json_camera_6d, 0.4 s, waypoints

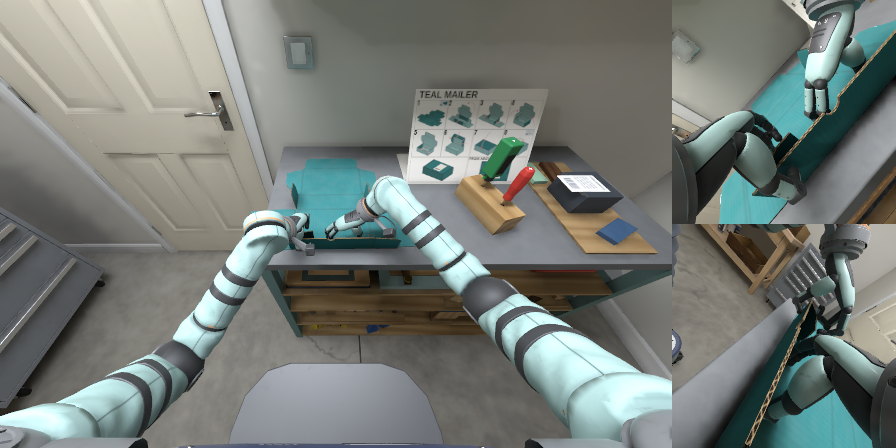R 26 47 645, -1 62 78, -100 -2 0, 68, tips 13 -1 104, 18 80 105, 4 80 105. L -85 35 617, 11 55 83, -16 83 -53, 27, tips 13 -12 91, 13 -65 91, 5 -36 63. Base. Head 0 46. Camera 545, 0 -63 -78
{"right": {"position": [0.026, 0.047, 0.645], "rotation": [-0.018, 0.782, -0.624, -1.000, -0.023, 0.001], "gripper": 0.068, "thumb": [0.013, -0.001, 0.104], "index": [0.018, 0.080, 0.105], "middle": [0.004, 0.080, 0.105]}, "left": {"position": [-0.085, 0.035, 0.617], "rotation": [0.981, 0.076, -0.177, -0.160, 0.834, -0.528], "gripper": 0.027, "thumb": [0.013, -0.012, 0.091], "index": [0.013, -0.065, 0.091], "middle": [0.005, -0.036, 0.063]}, "base": [0.000, 0.000, 0.000], "head": [0.001, 0.803]}

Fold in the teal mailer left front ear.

{"right": {"position": [0.027, 0.053, 0.651], "rotation": [-0.018, 0.776, -0.630, -1.000, -0.012, 0.015], "gripper": 0.070, "thumb": [0.014, -0.001, 0.104], "index": [0.018, 0.079, 0.105], "middle": [0.006, 0.084, 0.106]}, "left": {"position": [-0.091, 0.002, 0.588], "rotation": [0.961, 0.148, -0.232, -0.240, 0.863, -0.444], "gripper": 0.026, "thumb": [0.014, -0.014, 0.090], "index": [0.014, -0.065, 0.091], "middle": [0.005, -0.037, 0.062]}, "base": [0.000, 0.000, 0.000], "head": [0.017, 0.803]}
